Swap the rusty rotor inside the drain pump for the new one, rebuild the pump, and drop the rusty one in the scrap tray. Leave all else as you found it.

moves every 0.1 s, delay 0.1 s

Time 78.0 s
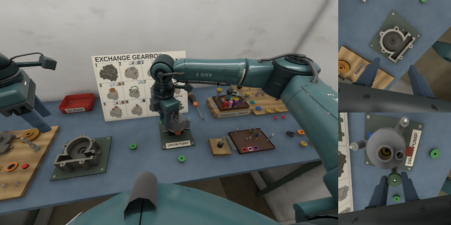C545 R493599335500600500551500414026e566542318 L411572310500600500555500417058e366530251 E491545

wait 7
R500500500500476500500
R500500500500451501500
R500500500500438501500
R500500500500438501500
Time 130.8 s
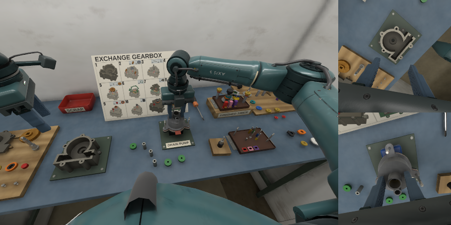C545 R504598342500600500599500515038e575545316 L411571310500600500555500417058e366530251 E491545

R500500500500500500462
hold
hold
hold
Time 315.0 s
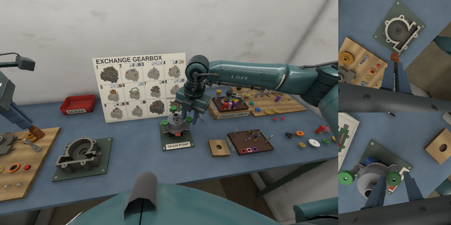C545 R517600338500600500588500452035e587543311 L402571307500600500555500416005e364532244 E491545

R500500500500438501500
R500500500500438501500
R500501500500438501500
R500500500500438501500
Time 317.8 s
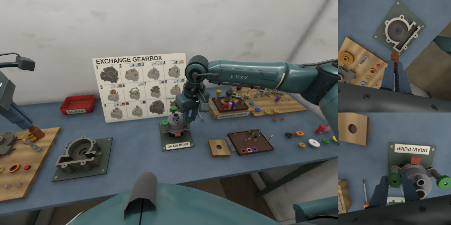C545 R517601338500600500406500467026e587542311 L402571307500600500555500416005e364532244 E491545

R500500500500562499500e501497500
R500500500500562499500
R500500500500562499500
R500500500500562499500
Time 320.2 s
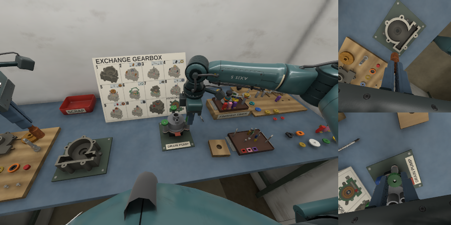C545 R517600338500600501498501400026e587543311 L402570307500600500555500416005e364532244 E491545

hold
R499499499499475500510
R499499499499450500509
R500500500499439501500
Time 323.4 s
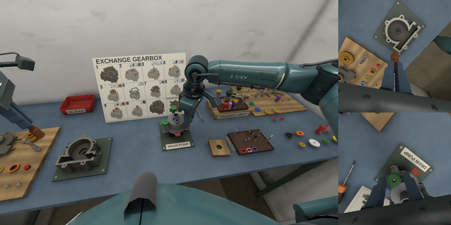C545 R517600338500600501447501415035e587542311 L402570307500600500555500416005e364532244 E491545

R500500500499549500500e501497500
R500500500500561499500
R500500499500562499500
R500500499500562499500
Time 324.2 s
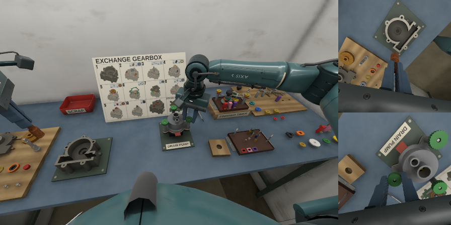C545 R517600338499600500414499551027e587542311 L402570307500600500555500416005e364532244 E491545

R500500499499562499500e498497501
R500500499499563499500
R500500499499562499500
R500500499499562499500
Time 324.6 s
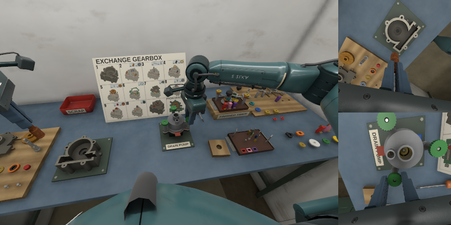C545 R517600338499600501485499599027e588542311 L402570307500600500555500416005e364532244 E491545

R500500499498562499500
R500500499498562499500
R500500499499562500500
R500500499499562500500
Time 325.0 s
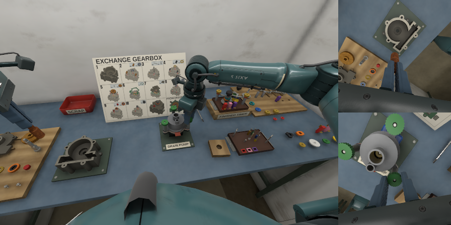C545 R517600338500600501567499574027e587543311 L402570307500600500555500416005e364532244 E491545

R500500499499562500500e500499500
R500500499499561500500
R500500499499562500500
R500500499499562500500
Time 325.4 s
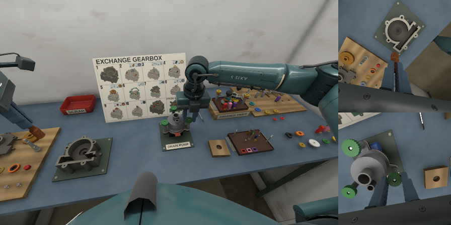C545 R517601338500600501600500496027e587543311 L402571307500600500555500416005e364532244 E491545

R500499499499562500500
R500499499499562499500e498498501
R500499499499562499500
R500499499499562499500
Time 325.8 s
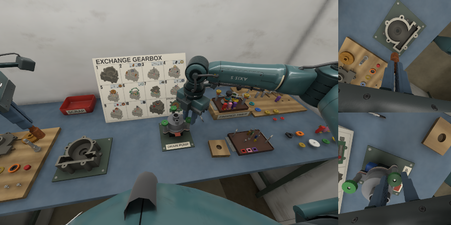C545 R517601338500600501560501420027e587544311 L402571307500600500555500416005e364532244 E491545

R500499499499558499500
R500499499499537499500
R500499499499515499500
hold
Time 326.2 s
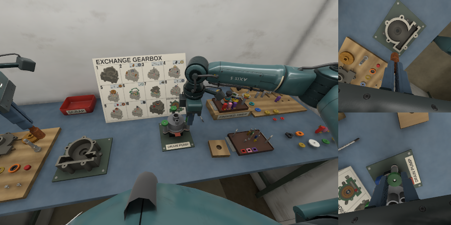C545 R517601338500600501498501400027e587544311 L402571307500600500555500416005e364532244 E491545

R500499499499500500500
R500499499499496500510
R500499499499475500508
R500499499499453501500
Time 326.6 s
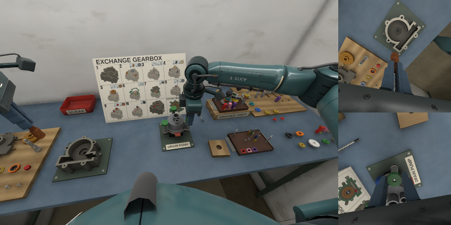C545 R517601338500600501503501400033e587544311 L402571307500600500555500416005e364532244 E491545

R500500500500441501500e500498500
R500501500500439501500
R500500500500438500500
R500500500500438500500
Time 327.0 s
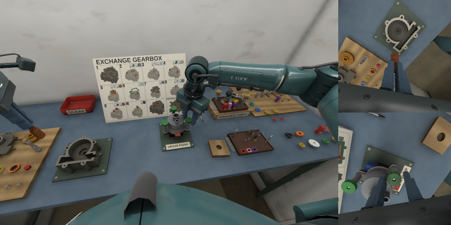C545 R517601338500600500575500434035e587544311 L402571307500600500555500416005e364532244 E491545

R500500500500438501500
R500500500500438501500e501496500
R500500500500438501500
R500500500500438501500
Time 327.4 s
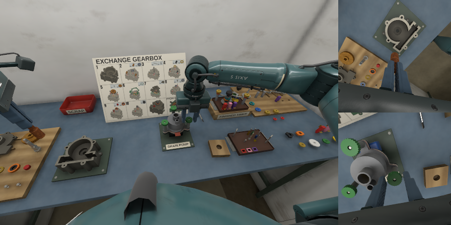C545 R517600338500600500599500517035e587542311 L402570307500600500555500416005e364532244 E491545

R500500500500438501500
R501501500500438501500
R500500500500438501500
R500500500501439501500e500497500
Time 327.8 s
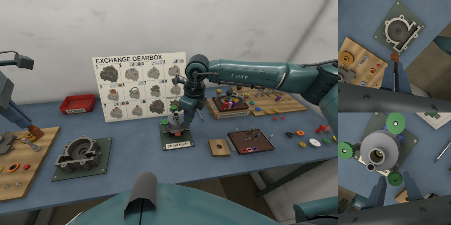C545 R517600338500600499549501587035e587542311 L402570307500600500555500416005e364532244 E491545

R500500500501438501500
R500500500500438500500
R500500500500438500500
R500500500500438501500
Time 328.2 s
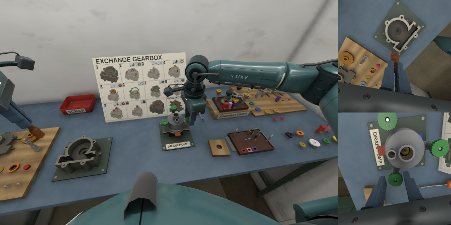C545 R517600338500600500464500593035e587542311 L402570307500600500555500416005e364532244 E491545

R501500500500438501500e500498500
R500500500500438501500
R500500500500438500500
R500500500500438500500
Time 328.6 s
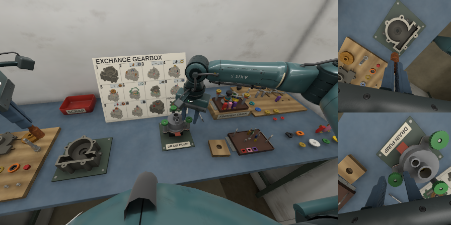C545 R517600338500600500405500531035e587542311 L402570307500600500555500416005e364532244 E491545

R500500500500438501500
R500500500500439501500e500498500
R500501500500438501500
R500500500500442500500
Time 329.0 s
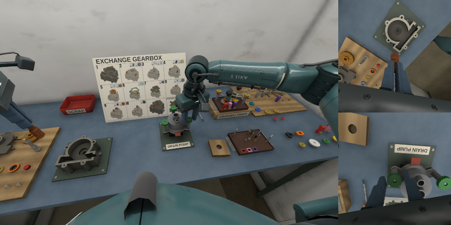C545 R517601338500600500415500447035e587542311 L402570307500600500555500416005e364532244 E491545

R500500500500463500500
R500500500500485500500
R500500500
hold
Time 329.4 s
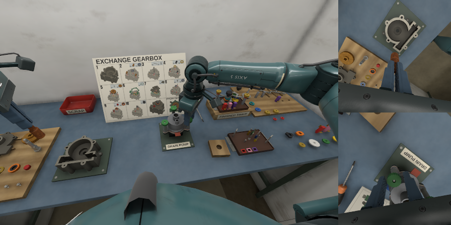C545 R517601338500600500447500415035e587542311 L402571307500600500555500416005e364532244 E491545

R500500500500504500465
R500500500500523500500
R500500500500545500500
R500500499500556499500e501497500
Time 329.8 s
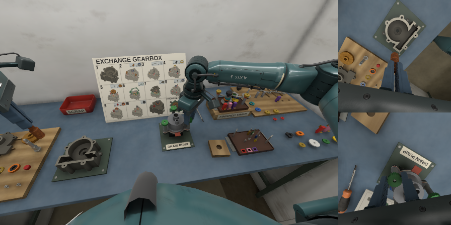C545 R517601338500600500430500429027e587542311 L402571307500600500555500416005e364532244 E491545

R500500499500558499500
R500500499500558499500
R500500499500558499500
R500500499500558499500
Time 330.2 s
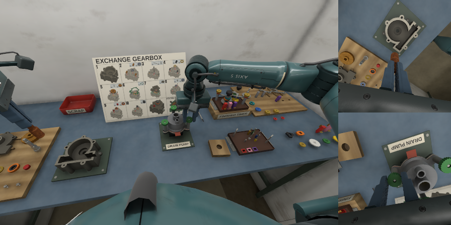C545 R517600338500600500400500503027e587541311 L402570307500600500555500416005e364532244 E491545

R500500499500559499500
R500500499499559499500
R500500499499558499500
R500500499499558499500e498498501
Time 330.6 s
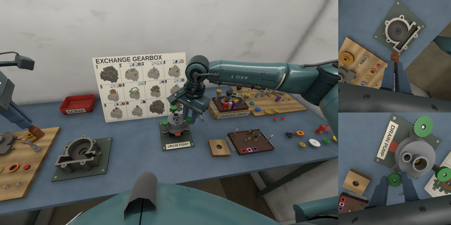C545 R517600338499600500435499576027e587542311 L402570307500600500555500416005e364532244 E491545

R500500499499558499500
R501500499499558499500
R501500499498559499500
R501500499498558499500
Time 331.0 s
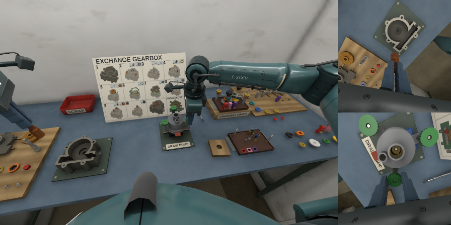C545 R517601338499600501512499599027e588542311 L402570307500600500555500416005e364532244 E491545

R500500499498556499500
R500500499499543499500
R500500498499529500500e500498500
R500500498499521500500
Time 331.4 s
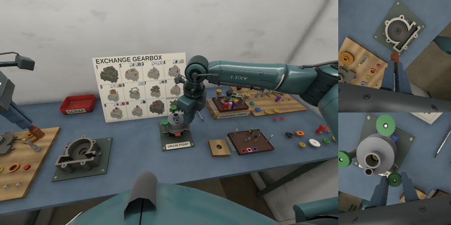C545 R517601338500600501573500569027e587543311 L402570307500600500555500416005e364532244 E491545

R500500498499519500500
R500500498499514500500
R500499499499510500500
R500500500500497500500
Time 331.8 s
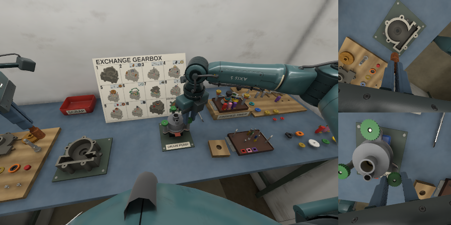C545 R517601338500600501586500551026e587543311 L402571307500600500555500416005e364532244 E491545

hold
hold
hold
hold
R500500500500500500512 L496500513502495498500
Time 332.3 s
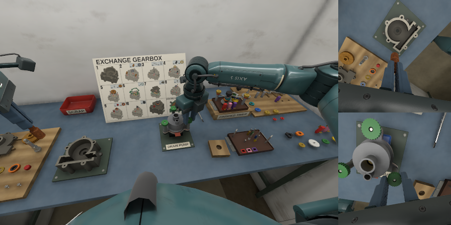C545 R517601338500600500584500554026e587543311 L402571307500600500555500416005e364532244 E491545

R500499500 L491500527504489495500
R500492500 L487500542506483492500
R500483500 L484499551508480491500
R502474500 L481499556510478491500
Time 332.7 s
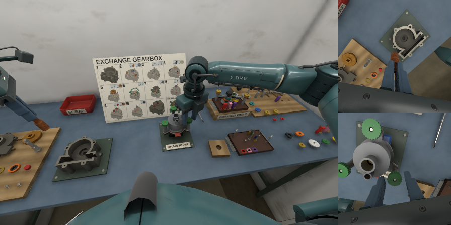C545 R517600338500600500584500554038e587543311 L399571317506600505566500425005e365533247 E491545

R506468500 L480499557511477492500
R514462498 L480499558512477493500e508498520
R523460495 L480499559512477494500
R532463493 L479500559513476495500
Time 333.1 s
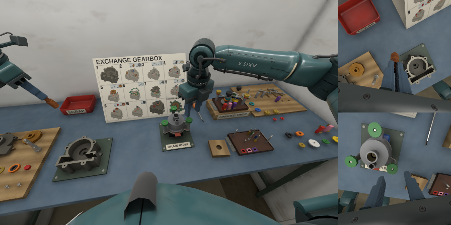C545 R520587338500600500585500553038e590537310 L391571340514597522586499450005e368533256 E491545

R537469493 L479503558514475495500
R542475492500499500500 L479508556515475497500
R545479491 L479514553516474498500
R546483491 L481523547516474499500
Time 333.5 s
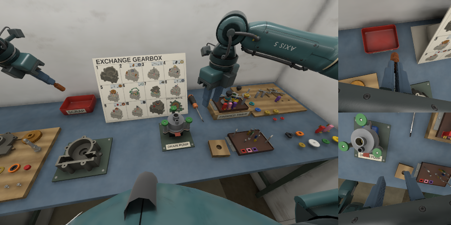C545 R534574335500600501584500554038e601533302 L382572364508590544598500482005e373534265 E491545

R545488491e527497471 L482531540516474500500
R535498493 L485541531515474502500
R523506495 L489546523514476503500
R511508498 L493542515511481503500
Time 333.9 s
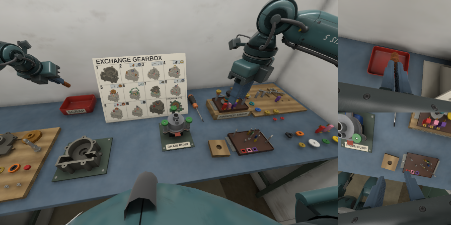C545 R552569331500600501584500554038e613532290 L374584380488578561598500519005e376540272 E491545

L495531509508487502500e507510509
L497516504504493501500e504505504
L500505501e502501503
hold
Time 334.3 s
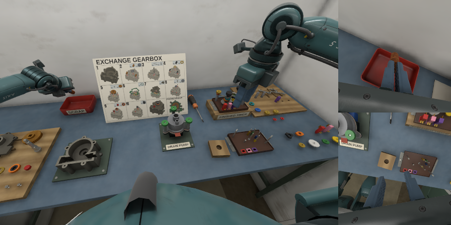C545 R555571330500600501584500554038e615534287 L372598385473570566592500538005e379545275 E491545

hold
hold
hold
Re499504501 L502509498e498509497
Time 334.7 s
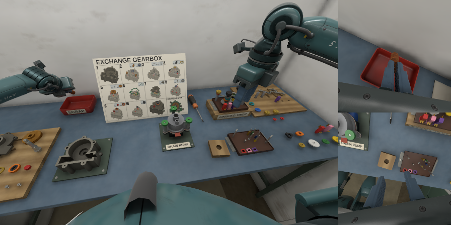C545 R555571330500600501584500554038e615534287 L372598385472570566592500539005e379545275 E491545

L504519496e499511499
L504529496e500514498
L503530498e503513502
L502529498e504513503
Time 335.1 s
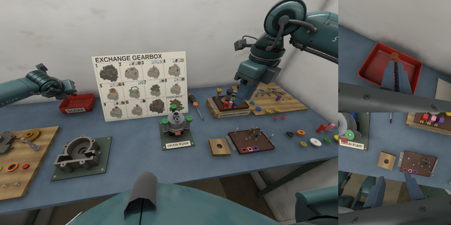C545 R555569330500600500584500554038e614532288 L373602384472570566592500539005e379547275 E491545

L501521500
L501515500
L500511500
L500505500
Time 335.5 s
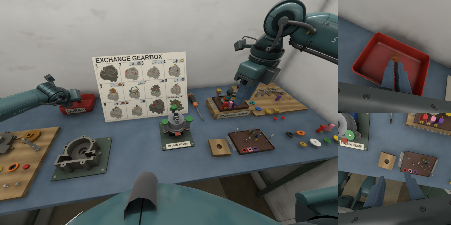C545 R555569330500600501584500554038e614533288 L374613383473570566592500538005e381552276 E491545

hold
hold
hold
L500500500500500500531
